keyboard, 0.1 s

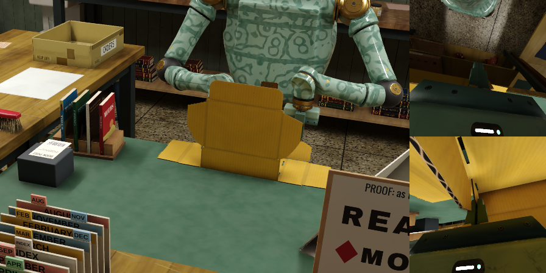R 46 787 1664, -19 74 -64, 96 1 -28, 2. L 349 800 1762, -1 100 -4, 96 0 -27, 0. Base. Camera 839, 2 41 91, 100 -5 0

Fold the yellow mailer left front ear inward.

L> d3 f4 s10 k3 j1
